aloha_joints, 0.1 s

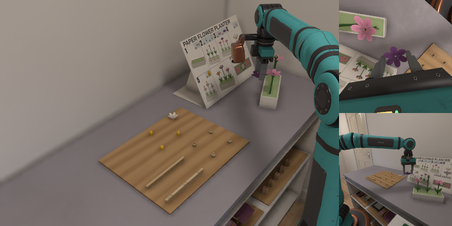R joints 23 5 92 0 84 -88, 656 -249 187, 0 1 -100, -91 42 1, 53. Camera -219 568 819, 73 -36 -58, -45 -89 -1
[0.398, 0.083, 1.599, 0.006, 1.464, -1.541, 0.49]

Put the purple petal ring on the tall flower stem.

[0.455, 0.178, 1.421, -0.003, 1.543, -1.666, 0.44]
